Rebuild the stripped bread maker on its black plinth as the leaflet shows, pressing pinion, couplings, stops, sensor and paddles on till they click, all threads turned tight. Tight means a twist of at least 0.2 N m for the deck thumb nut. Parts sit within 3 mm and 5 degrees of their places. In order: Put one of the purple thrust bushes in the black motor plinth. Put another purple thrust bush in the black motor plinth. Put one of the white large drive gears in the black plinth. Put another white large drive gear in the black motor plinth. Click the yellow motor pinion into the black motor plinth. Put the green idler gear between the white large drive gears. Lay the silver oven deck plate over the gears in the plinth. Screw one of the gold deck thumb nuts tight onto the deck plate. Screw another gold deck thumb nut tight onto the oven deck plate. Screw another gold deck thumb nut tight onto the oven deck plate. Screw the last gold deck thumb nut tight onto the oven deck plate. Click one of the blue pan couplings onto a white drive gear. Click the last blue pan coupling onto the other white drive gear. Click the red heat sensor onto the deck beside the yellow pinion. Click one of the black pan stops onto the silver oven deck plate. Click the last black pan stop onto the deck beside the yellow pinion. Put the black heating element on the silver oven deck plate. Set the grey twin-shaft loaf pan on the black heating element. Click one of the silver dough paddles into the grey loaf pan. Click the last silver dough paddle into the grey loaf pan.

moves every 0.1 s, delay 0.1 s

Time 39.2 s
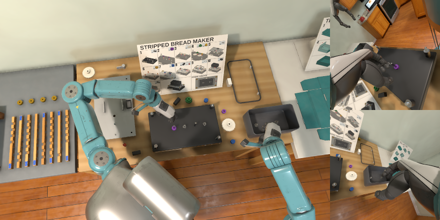C572 R589727302500600500555500584044t515518624i524574625m506580625e605708221 L494760334501600502407500538028t515474624i524431625m506432625e402725342

R488538534500496500500t500502500i500497500m500495500 L461499532
R488538534501496500500t500502500m500495500 L463499531499500501500
R488538534501496500500t501509498i500495499m500496499 L467499528
R489539535501496500500t500501500i500499500m500498500 L475499521
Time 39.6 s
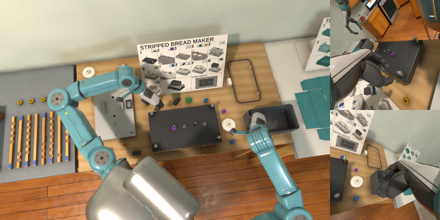C572 R584743317500600500550500587033t515523624i524571625m506572625e602716232 L478759347500600501407500538028t515474624i524431625m506432625e392724335

R489539535500495500500t501509498i500496499m500496499 L483500514
R488539534500495500500t500496501i500502501m500500501 L492500507
R488538534501496500500 L497500502
R488538534501496500500 L500500500499500500500
